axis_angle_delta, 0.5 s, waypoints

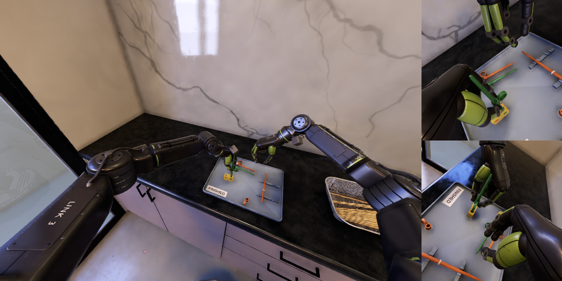R 532 -282 137, -15 8 -99, 49 87 0, 18, tips 15 30 124, 23 63 125, 6 64 125, -10 40 66, -22 39 60. L 537 -154 92, -23 -17 -96, -72 69 5, 2, tips 16 -33 124, 17 -57 125, 7 -45 63, -10 -43 56, -21 -42 51. Base. Camera 110 -11 606, 78 -8 -62, -10 -100 0

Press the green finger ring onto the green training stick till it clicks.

right position: -5.3 -1.7 -6.4; rotation: -0.25 -0.97 -0.05 0.4; thumb: 0.0 0.0 0.0; index: 0.0 0.0 0.0; middle: 0.0 0.1 0.0; ring: 0.0 0.0 -0.1; little: 0.0 0.0 0.0
left position: 0.1 0.2 0.1; rotation: 0.94 0.29 0.18 0.2; gripper: 1.2; thumb: 0.0 0.7 0.0; index: -0.1 -0.8 0.0; middle: 0.0 0.0 0.2; ring: 0.0 0.0 0.1; little: 0.0 0.0 0.1
